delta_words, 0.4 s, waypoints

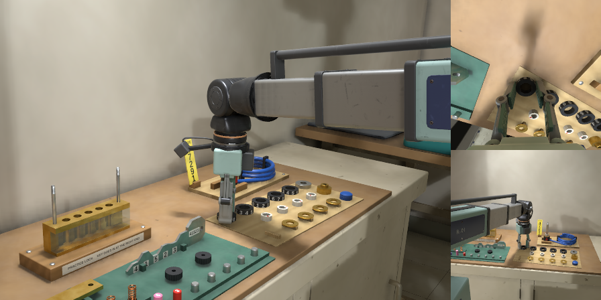R 18 393 969, 0 100 0, 12 0 99, 37. Base. Camera 412, 1 27 96, 100 -4 0

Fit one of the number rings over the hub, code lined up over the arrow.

R up 46 away 10 cw 2 close 10
